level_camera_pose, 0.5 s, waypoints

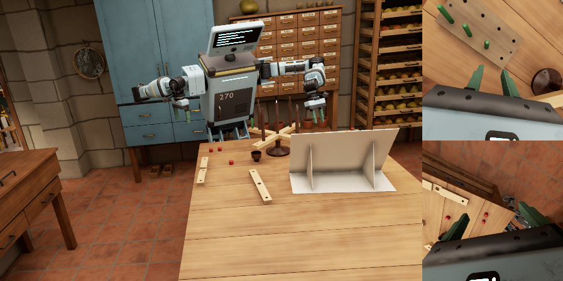R -223 540 1758, 0 100 0, -60 0 80, 110. L 552 634 1763, 11 92 -36, -93 -3 -36, 38. Base. Camera 1567, -4 36 93, 99 11 0
R444635690500600500440500580110 L638658691511592464407497464038 B500500500

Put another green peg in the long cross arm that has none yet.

L649665679515591462407500463038
